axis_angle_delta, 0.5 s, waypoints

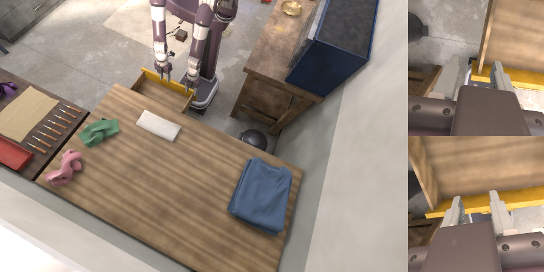R 514 4 902, 12 6 -99, 1 -100 -5, 40. L 521 196 902, 15 0 -99, 0 -100 0, 47. Base. Camera 1128 504 1884, -35 -10 -93, -44 90 7

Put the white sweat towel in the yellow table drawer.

right position: 0.0 0.0 0.0
left position: 0.0 0.0 0.0
base: 12.9 0.1 0.2
